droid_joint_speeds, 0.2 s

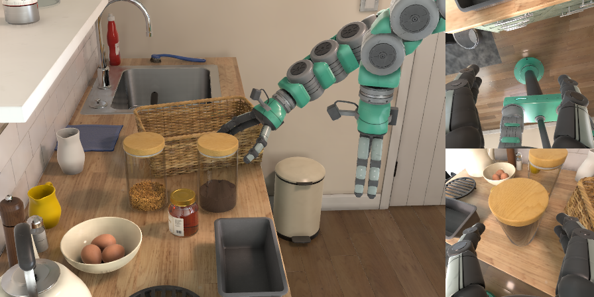R joints 0 8 7 24 58 8 0, 785 -136 157, 70 42 -58, 52 -86 0, 119, tips 0 -69 146, 12 68 147, -12 68 147. L joints -9 4 -2 18 3 32 92, 519 120 244, 0 0 -100, -14 -99 0, 126, tips 0 75 145, 12 -74 147, -12 -74 147. Camera 717 1039 745, 8 -89 -45, -100 -9 0

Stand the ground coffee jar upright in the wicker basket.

[-0.21, 0.11, 0.05, -0.07, 0.04, -0.04, -0.03, 0.23, 0.000, 0.082, 0.020, 0.000, -0.064, 0.015, 0.000, -0.064, 0.015, 0.00, 0.00, 0.00, 0.00, 0.00, 0.00, 0.00, 0.00, 0.000, 0.000, 0.000, 0.000, 0.000, 0.000, 0.000, 0.000, 0.000]
